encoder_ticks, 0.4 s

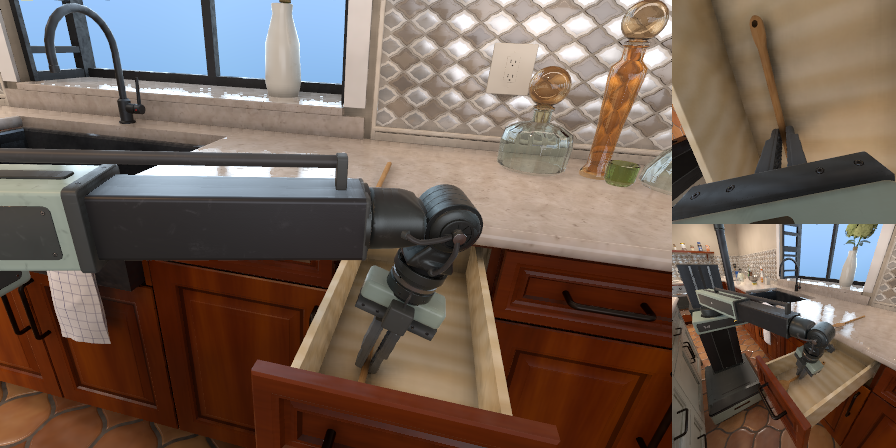R joints -18 271 6 -107 -71, 725 244 770, -30 1 -95, 95 0 -30, 10. Torso joints 514. Camera 771 -211 1201, -20 88 -42, 97 24 4
1845,271,2115,835,1239,10,514

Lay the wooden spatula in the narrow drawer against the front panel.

1845,270,2116,835,1239,0,512
